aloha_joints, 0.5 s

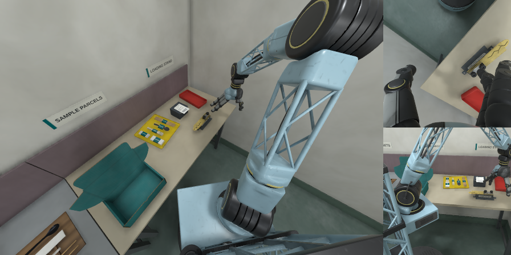R joints 35 26 23 107 -13 49 -88, 657 -179 199, 1 0 -100, 14 99 0, 149, tips 0 -87 176, 30 119 162, 0 85 179, -30 119 162. Torso joints 472. Camera 16 191 819, 63 -10 -77, -15 -99 0
[0.609, 0.456, 0.400, 1.865, -0.226, 0.859, -1.528, 0.98, 0.000, -0.087, 0.176, 0.030, 0.119, 0.162, 0.000, 0.085, 0.179, -0.030, 0.119, 0.162, 0.472]

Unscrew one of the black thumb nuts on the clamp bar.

[0.388, 0.452, 0.199, 1.859, -0.145, 0.817, -0.731, 0.75, 0.000, -0.072, 0.176, 0.030, 0.125, 0.156, 0.000, 0.064, 0.178, -0.030, 0.125, 0.156, 0.472]
